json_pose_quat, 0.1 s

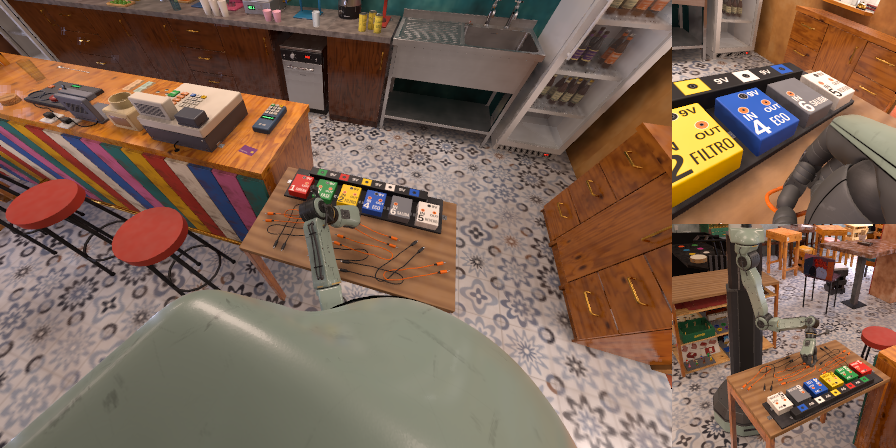R 523 331 53, 22 23 -95, 71 -70 0, 0, tips 22 47 129, 25 63 132, 8 54 76, -14 50 68. Base. Head 38 57. Camera 86 43 817, 44 34 -83, 61 -79 0
{"arm": {"position": [0.523, 0.331, 0.053], "rotation": [0.066, -0.910, -0.381, -0.151], "gripper": 0.000, "thumb": [0.022, 0.047, 0.129], "index": [0.025, 0.063, 0.132], "middle": [0.008, 0.054, 0.076], "ring": [-0.014, 0.050, 0.068]}, "base": [0.000, 0.000, 0.000], "head": [0.655, 0.988]}

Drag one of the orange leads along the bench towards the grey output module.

{"arm": {"position": [0.527, 0.326, 0.093], "rotation": [0.087, -0.901, -0.373, -0.203], "thumb": [0.023, 0.053, 0.126], "index": [0.026, 0.057, 0.128], "middle": [0.008, 0.054, 0.077], "ring": [-0.014, 0.051, 0.069]}, "base": [0.000, 0.000, 0.001], "head": [0.653, 0.988]}
